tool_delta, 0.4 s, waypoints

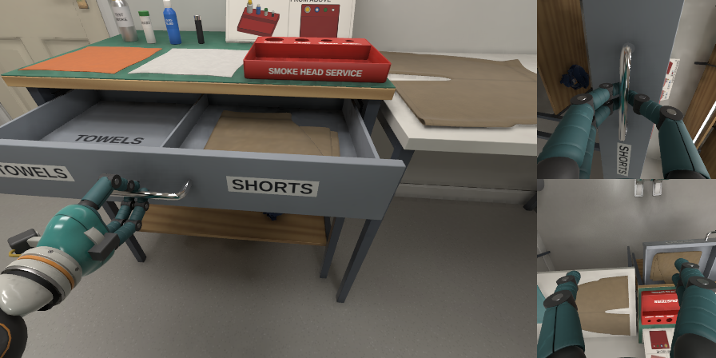R 294 -137 231, 0 100 0, -99 0 10, 126, tips 0 -75 146, 12 74 147, -12 74 147. L -217 265 284, 9 17 98, 1 -99 17, 0, tips 0 6 143, 12 -8 146, -12 -8 146. Base. Head 6 40. Camera 1040, 0 65 76, 100 0 0

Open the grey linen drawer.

R502499499500500500500 L500499480501500500500t500481488i500519490m500519489 B500500500
